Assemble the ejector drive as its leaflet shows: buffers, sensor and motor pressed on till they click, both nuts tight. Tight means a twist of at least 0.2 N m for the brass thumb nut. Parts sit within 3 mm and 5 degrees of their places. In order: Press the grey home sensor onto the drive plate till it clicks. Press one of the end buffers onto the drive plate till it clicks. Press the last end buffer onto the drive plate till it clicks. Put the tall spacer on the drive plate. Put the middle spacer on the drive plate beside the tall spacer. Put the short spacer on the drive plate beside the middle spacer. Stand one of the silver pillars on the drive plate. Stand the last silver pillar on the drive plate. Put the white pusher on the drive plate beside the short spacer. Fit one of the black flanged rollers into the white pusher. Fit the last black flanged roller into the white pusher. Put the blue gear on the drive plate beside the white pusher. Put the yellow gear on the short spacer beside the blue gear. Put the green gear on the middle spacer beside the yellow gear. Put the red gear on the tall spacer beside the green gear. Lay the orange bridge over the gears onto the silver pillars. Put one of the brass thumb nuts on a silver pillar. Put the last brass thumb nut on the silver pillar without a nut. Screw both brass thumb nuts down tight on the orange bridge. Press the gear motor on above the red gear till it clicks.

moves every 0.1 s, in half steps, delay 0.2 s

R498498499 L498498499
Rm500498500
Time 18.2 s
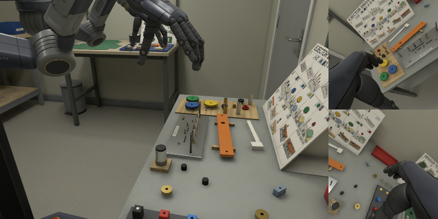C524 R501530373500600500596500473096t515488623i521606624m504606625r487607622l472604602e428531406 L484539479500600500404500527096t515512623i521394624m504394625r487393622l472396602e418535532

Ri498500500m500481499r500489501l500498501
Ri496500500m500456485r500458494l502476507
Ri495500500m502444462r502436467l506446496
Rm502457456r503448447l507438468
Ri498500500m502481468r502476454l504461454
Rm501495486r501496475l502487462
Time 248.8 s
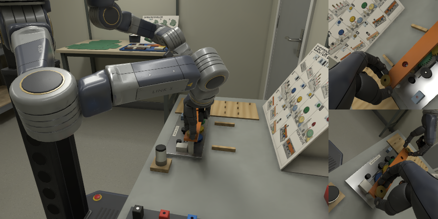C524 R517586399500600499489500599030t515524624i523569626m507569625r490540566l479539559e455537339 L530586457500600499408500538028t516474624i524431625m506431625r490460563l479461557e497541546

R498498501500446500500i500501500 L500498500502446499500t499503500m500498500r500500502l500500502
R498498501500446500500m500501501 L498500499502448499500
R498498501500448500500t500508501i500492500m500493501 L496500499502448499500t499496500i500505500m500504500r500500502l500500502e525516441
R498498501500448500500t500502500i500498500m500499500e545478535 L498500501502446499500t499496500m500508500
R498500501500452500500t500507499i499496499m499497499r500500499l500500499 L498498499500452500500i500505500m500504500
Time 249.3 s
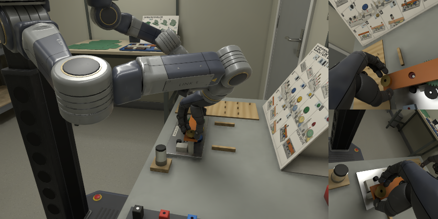C524 R517586399500600500437500578029t515525625i524569626m507568626r490540566l479539560e467533348 L530586457500600500401500483029t515475624i524431625m506431625r490460565l478461559e503547532

R498500501500462500500t500505500i500494500m500494500r500500501l501500500 L498498499500464500500t500497500i500505500m500504500
R499500502498476501500t500504500i500495500m500495500 L498500501501476502500t500497500i499500500m500504500
R498498501498490501500t500497500i500496500m500495500r500500501l500500501 Lt500497500
Rt500503499i500500499m500499499 L496500501502498499500t500499500m500499500
Rt500508498i499498499m500497498r500500498l500500498 Lt500497499i500506499m500501499
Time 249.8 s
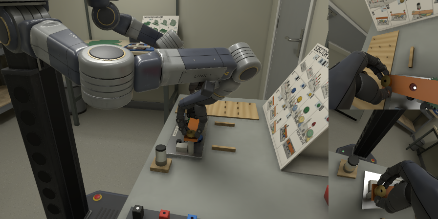C524 R517586399500600500420500560022t516528625i524564626m506565626r490540566l479539560e474530353 L530586457499600499409499459022t515472624i524433626m506436626r490460566l478461559e505550523

Rt501513497i499495498m500495497r500500497 L498498499500500500500t500495499i500508499m500503499r500500497l501499498
R498498501m500494498 Lt500493498m500504498
Ri499494499m499493498r500500497l501501497 Lt501492498m500504498r500500497l501499497
Rr500500497 Lt501491498i499507498r500500497
Rt500511497 Lt501490498i499508498m500504499r500500497l500500498
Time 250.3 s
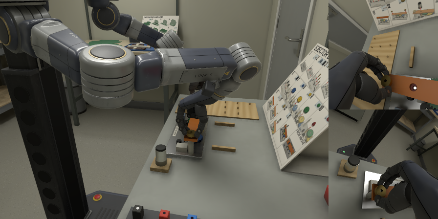C524 R517586399499600500420500560020t516529624i523564625m506564625r490540563l479540556e474530353 L530586457500600500409500459020t515470624i524435626m506437625r490460563l479460557e505550522

R496498501r500500497l500500498 Lt502490497m500505498r500500497l500500498
Lr500500497l500500498
Rm500495498r500500497l500500498 Ll500499498
R497498503 L498498501i498508497r500499497l500499498
Rr500501498l500501498
R496498501499502498500t500514496i499494498m500494497 L498498501500502500500t502488496i498509497l500499498
R496498501499518498500t501522493i499490497m500490496r499501499 L498498501500520500500t503480493i498513496m499509497r499499499
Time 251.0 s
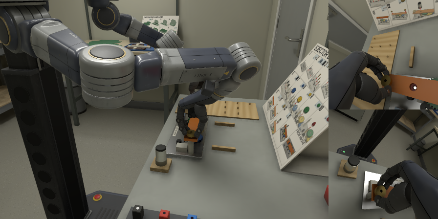C524 R517586399499600500420500560020t515529624i523563625m506564625r491540558l479540553e473530353 L530586457500600500409500459019t515470624i524435626m506437625r490459558l479459553e505550522

R496498501500538500500t502524491i499489496r499501499l500501499 L498498501499542498500t503477492i498514496m499510496e494482543
R496498501502564499500t503525491i499488496m500488495e460514462 L498498501498568499500r499498499
R496498501502584499500r500501499 L498498501498590501500i498515496
R496498501500594500500r500502499 L498498501500600500500t502477492e458464601
R496498501500596500500 L498498501499602498500
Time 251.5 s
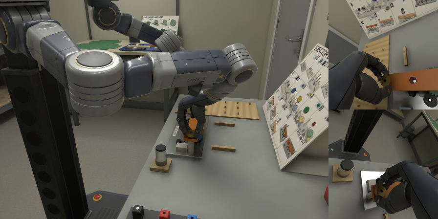C524 R517586399500600500448500585018t514530624i524562625m506563625r490541557l478542551e464534344 L530586457500600500400500498018t516470624i524435625m505438624r490458556l478458551e501545537

R496498501499588498500e426514459 L496498501498594499500e466446570
R496498501499580498500 L496498501498586501500e483434549
R496498501502576499500t506525491 L496498501498580501500
R496498501502572499500 L498496501498576501500
R496498501499568498500e463488481 L498496501498574501500t499479492i498516494
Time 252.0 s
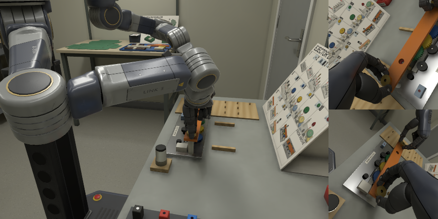C524 R517586399499600499528501596017t512530624i525561625m506563625r490543556l478542551e444537334 L531586457500600501436499577017t517468624i524435626m505438624r490457556l478458551e494531554

R494498502498568499500e471506492 L498496501498574501500
R494498502500572500500t508525491e474554512 L498496499498576501500
R496498501500576500500e482584530 L496496499498580501500t496479492
R496498501498582501500e500572535 L496496499500588500500
R496498501498586499500 L496496499500594500500
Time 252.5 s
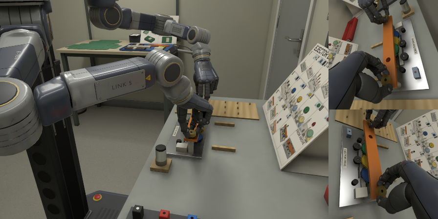C524 R516586399500600501582500557017t511531624i525561625m506564625r490543556l478542551e436547335 L531586457500600500502500600017t520468624i524434626m505439624r490457556l478458551e498532550

R496498501498574499500t510524491i497489496m499486494 L494496502500582500500
R496498501498556501500 L494496502499562498500t493479492m501507497
R496498501498534501500t512524491 L494496502500536500500
Lt490479492
hold
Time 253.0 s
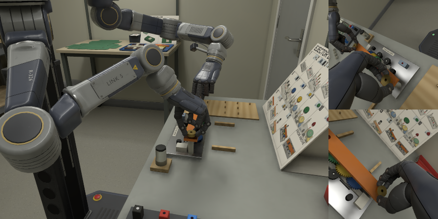C524 R516586400500600501600500495017t511531623i525561625m506565625r490543556l478542551e441556342 L532586456500600499566501575016t516468623i524434626m505440624r490457556l478458551e507533536

Lt498480492i497518494m501505498
R496498499498504501500 L491496505502504499500
R496498499498520501500 L491496505502520499500e512490482
R496498499500540500500t512524491i496487495 L491496505499540498500e521486465
R496498499500550500500 L493496504501550498500t501479492i497520493m501505498e524486454
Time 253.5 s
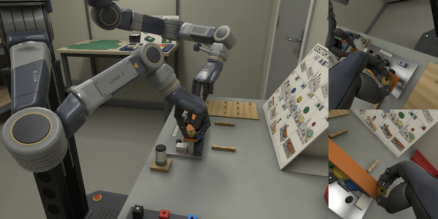C524 R516586400500600500599500485017t513531624i525562625m505565625r490543556l478542551e443556343 L531586456500600499574501567012t510465622i524434626m506442624r490457556l478458551e508532534

R496498499498550501500t510519494i497489497m500489496 L496496507502550499500t505486496i498517495m500503499e522488452
R496498499498534501500t504508498i499496499m500495499 L495496510502532499500t503496499i500507499m500501500
R495498497498516501500t500499500i501500500m500501500 L497498511504512499500t502505502i501499500m500498501
Rt495497500i501503500m500501500 Lt502506501i500498499m500496500
Rt496496500i500504500m500502499 Lt502506501i500497499m500495500
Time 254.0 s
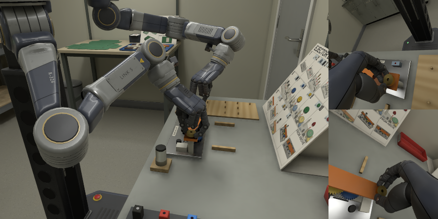C524 R517586400500600500591500458018t516531624i525563625m506566626r490543556l478542551e450559349 L531586456500600498590501543009t507462621i524433626m506443624r490457556l478458551e512530526

Rt498496500i499504500m500503499 Lt502506501i500496500m500495500
Rt500493500i499506499m500506499r500500503l500499503 Lt505511502i500494500m500488501r500501504l500500502
Rt501494501i499507500m500504500r500499504 Lt506513502i500497500m500487501l501502505
R499498502t502495500i499504500r500496505l501498506 Lt505508502m500487501r500502507l500501503
Rr500498505 Lm500496501l501502505
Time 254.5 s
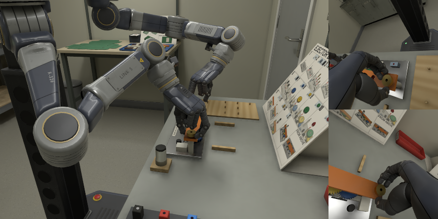C524 R516586400500600500590500457035t513523624i525572625m506572625r490542559l478541554e450559349 L531586457500600500590500543035t513478624i524427626m506428625r490458560l478459554e512530526

Rt501499500r500500504l500500503 Lm500501500r500499503
R498498501m501500500r500501503l500500502 L498496501r500500502
R498494501r500500502l500500502 L498494501r500500502l500500502
R498488501r500500502 L498490501
R498484501r500500502 L496484501l500500501
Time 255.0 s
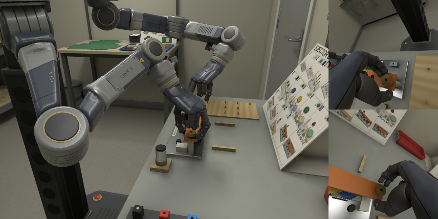C524 R516585400500600500590500457036t515521624i524573625m507572625r490541565l478540559e451559349 L531585457500600500590500543037t514479625i524427626m506427625r490459565l479461559e512530526

R498482501r500500501 L496480501r500501501
R498480501e511486495 L498480501
R498482501 L498484501
R498488501 L498488499
R498494501
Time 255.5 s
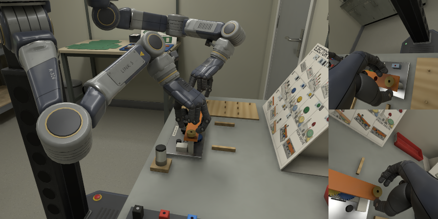C524 R516580400500600500590500457036t515521624i524572625m507572625r490541566l479540559e453556349 L531581457500600500590500543037t514479625i524427626m506427625r490460566l478461559e512528526

L498496501
hold
hold
L498500501
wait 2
R498500501
hold
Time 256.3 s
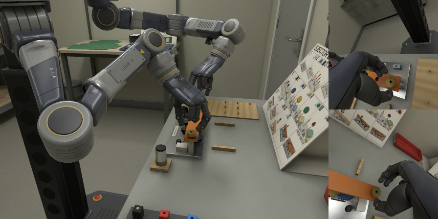C524 R516580400500600500590500457036t515521624i524572625m507572625r490541566l479540559e453556349 L531580457500600500590500543037t514479625i524427626m506427625r490460566l478461559e512528526

hold
L495498504
L491498505
L491498505
hold
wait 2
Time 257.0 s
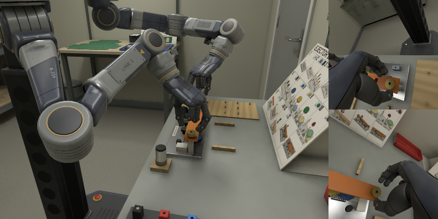C524 R516580400500600500590500457036t515521624i524572625m507572625r490541566l479540559e453556349 L530580458500600500590500543037t514479625i524427626m506427625r490460566l478461559e511528528

R499508498500468500500
R501514498500434500500
R499516498500416500500e431486453
R498516499502412499500e435476456
R498514499502422499500
R498512501501436498500t500504500i500496500m500496500
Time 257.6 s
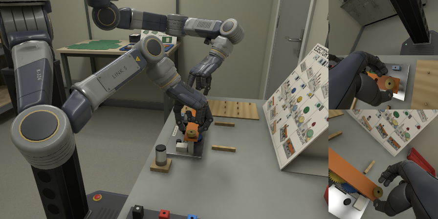C524 R517584399499600499599501513036t515521624i524572625m507572625r490541566l479540559e440553340 L529580458500600500590500543037t514479625i524427626m506427625r490460566l478461559e511528528

R498508501501464498500t500512500i500488500m500488500
Rm500488500
R498498501m500493500
R498498501500500500500t501505498i499498499m499498498
Rt502515495i498495498m499494496r500500497l500500498
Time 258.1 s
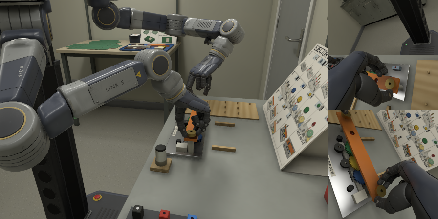C524 R517586399500600500591500542021t514529625i525564626m507564626r490541566l479540559e436551337 L530580458500600500590500543037t514479625i524427626m506427625r490460566l478461559e511528528

Rt503524491i498490496m499489494
Rr500500497l501500497
R498498501500504500500t503524491i498487496m500487495r500500497
R498498501500522500500l501501498
R498498501500544500500r500500497l500500498
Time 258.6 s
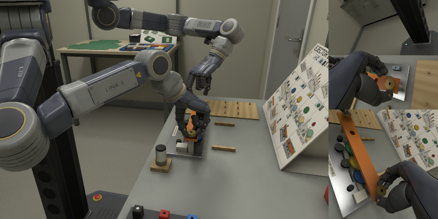C524 R517586399500600500591500541018t514531624i524564625m506564625r490541562l479540556e436552337 L530580458500600500590500543037t514479625i524427626m506427625r490460566l478461559e511528528

R498498501500570500500r500500497l500500498e530522525
R498498501500586500500
R498498501500578500500t510523492m498485494r500501497l500501498
R498498501498558501500
R498498501498532501500t513523492l500501498
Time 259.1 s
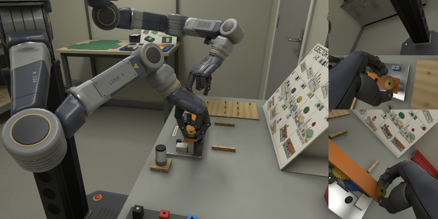C524 R517586400500600501597500476017t509532623i524562625m506565626r490541558l479540553e444558345 L530580458500600500590500543037t514479625i524427626m506427625r490460566l478461559e512528528

hold
Rt512524492r499501499l500501498
hold
R497498497500504500500
R497498497500522500500t513524491r500501499e520498511
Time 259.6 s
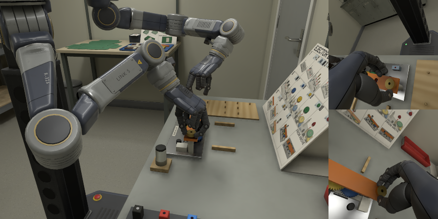C524 R517586400500600500595500467017t510531624i525562625m506565626r490542556l478542551e447559348 L530580458500600500590500543037t514479625i524427626m506427625r490460566l478461559e511528528

R497498497500542500500
R497500497498550501500
R497500497498548501500t511518494i497492497m500488495
R497498497500532500500t504506499i499497499m500496499
Rt497499500i500501500m499500500
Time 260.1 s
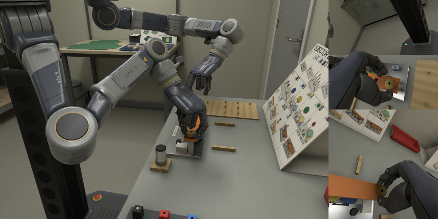C524 R517586400500600500579500439017t513531624i525562625m506566626r490543556l478542550e455561355 L530580458500600500590500544037t514479625i524427626m506427625r490460566l478461559e511528528

Rt495498500i501502500m499502500
Rt496497499i500504500m500503499
Rt498497499i500504500m500504499
Rt501492500i499508500m500506500r500498504l501498502
Rt503494501i499507500m500504500r500499504l501498505
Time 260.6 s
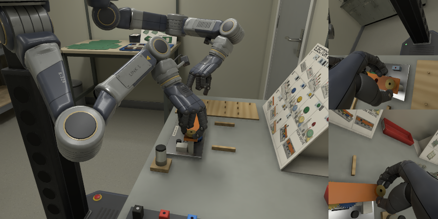C524 R516586399500600500575500434025t511527624i525566625m506569625r490543556l478542550e456562356 L529580458500600500590500543037t514479625i524427626m506427625r490460566l478461559e511528528

Rt504496501i499505500r500498507l500499504
Ri499501500r500499505l500499506
Rr500500504
R498496501r500500502l501499504
R498494501r500500502
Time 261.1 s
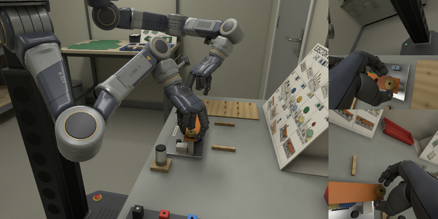C524 R517586400500600500575500434036t514522625i524572625m506573626r490540563l478539557e456562356 L530580458500600500590500543037t514479625i524427626m506427625r490460566l478461559e511528528

R498490501
R498484501r500500502
R498480501
R498480501e513486496
R498484501
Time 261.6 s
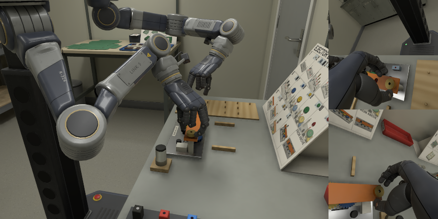C524 R517583400500600500575500434036t515522625i523572625m506573626r490541566l479539559e457560356 L530580458500600500590500543037t514479625i524427626m506427625r490460566l478461559e511528528

R498488501
hold
hold
hold
R473504485500486500500t500497500i500502500m500502500 L495494520500480500500e487498533
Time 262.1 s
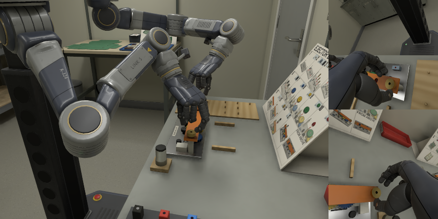C524 R517580400500600500575500434036t515522625i523572625m506573626r490541566l479539559e459559356 L530580458500600500590500543037t514479625i524427626m506427625r490460566l478461559e512528528

R448508469500472500500 L493488541500460500500e470498569
R431510463500460500500i500502500 L490486546500448500500e459502580
R426514461500450500500 L490486545500442500500e452506578
R431516462500452500500 L492488544498436501500e443504579
R446520470501466502500 L493488548498426501500
